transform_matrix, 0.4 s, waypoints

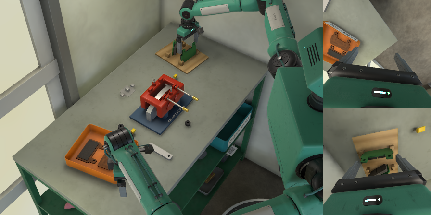R 374 -781 93, -3 1 -100, 71 70 -2, 110. L 653 45 202, 0 0 -100, 0 100 0, 110. Base. Camera 545 810 1415, -2 -67 -74, -100 3 0
right matrix: -0.702 0.712 -0.033 0.374 0.712 0.702 0.007 -0.781 0.029 -0.019 -0.999 0.093; gripper: 0.110
left matrix: -1.000 -0.001 -0.002 0.653 -0.001 1.000 0.002 0.045 0.002 0.002 -1.000 0.202; gripper: 0.110
base: 0.000 0.000 0.000

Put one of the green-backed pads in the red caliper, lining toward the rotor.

right matrix: -0.707 0.706 -0.035 0.373 0.706 0.708 0.008 -0.781 0.030 -0.019 -0.999 0.089; gripper: 0.070
left matrix: -1.000 -0.001 -0.003 0.653 -0.001 1.000 0.001 0.046 0.003 0.001 -1.000 0.202
